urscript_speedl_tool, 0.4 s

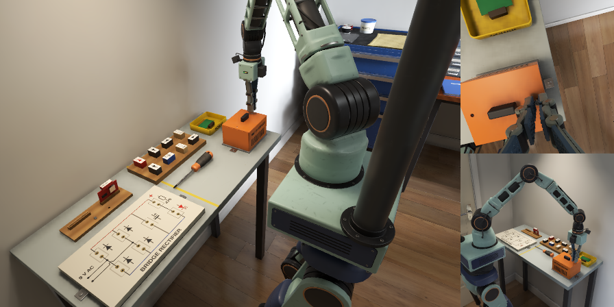R 63 531 1042, 0 100 1, 51 -1 86, 8. Base. Camera 655, -2 59 81, 100 4 0

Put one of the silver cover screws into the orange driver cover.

speedl(in_tool([-0.005, 0.002, 0.020, 0.00, 0.00, 0.00]), a=5)
rq_move(245)
set_base([0.000, 0.000, 0.000])
